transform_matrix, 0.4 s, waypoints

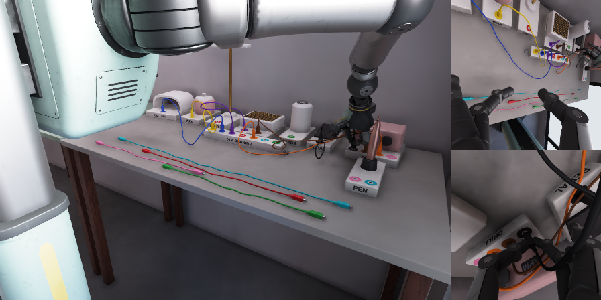R 714 -409 835, 46 1 -89, 50 83 27, 2, tips 0 -3 139, 23 77 145, 0 17 147, -23 77 145. L 482 276 1024, 31 -46 -83, 0 -88 48, 40, tips 0 30 145, 23 -103 129, 0 -28 146, -23 -103 129. Base. Camera -255 -529 1180, 77 50 -39, 54 -84 -1
right matrix: -0.737 0.496 0.459 0.714 0.564 0.826 0.012 -0.409 -0.373 0.268 -0.888 0.835; gripper: 0.002; thumb: 0.000 -0.003 0.139; index: 0.023 0.077 0.145; middle: 0.000 0.017 0.147; ring: -0.023 0.077 0.145
left matrix: 0.949 -0.004 0.315 0.482 0.149 -0.876 -0.459 0.276 0.277 0.483 -0.831 1.024; gripper: 0.040; thumb: 0.000 0.030 0.145; index: 0.023 -0.103 0.129; middle: 0.000 -0.028 0.146; ring: -0.023 -0.103 0.129
base: 0.000 0.000 0.000

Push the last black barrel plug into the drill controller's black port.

right matrix: -0.743 0.500 0.445 0.714 0.561 0.828 0.008 -0.410 -0.364 0.256 -0.895 0.835; gripper: 0.000; thumb: 0.000 0.026 0.118; middle: 0.000 -0.040 0.097; ring: -0.023 0.078 0.145
left matrix: 0.949 -0.003 0.314 0.483 0.149 -0.876 -0.459 0.276 0.277 0.482 -0.831 1.024; index: 0.023 -0.102 0.129; ring: -0.023 -0.102 0.129
